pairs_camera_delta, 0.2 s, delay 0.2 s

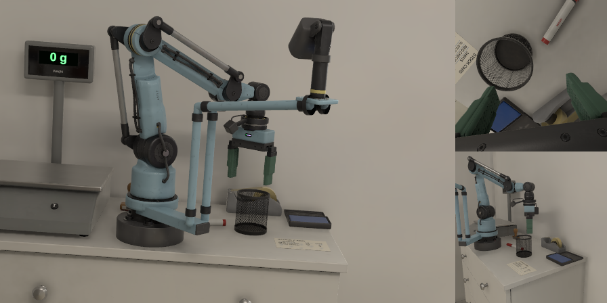R 56 62 1853, -8 98 18, -84 -17 51, 94. Camera 519, 8 -98 -18

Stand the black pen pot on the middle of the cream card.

position x=+8 y=+6 z=-30 rotation rx=-0.3 ry=+0.0 rz=-0.3
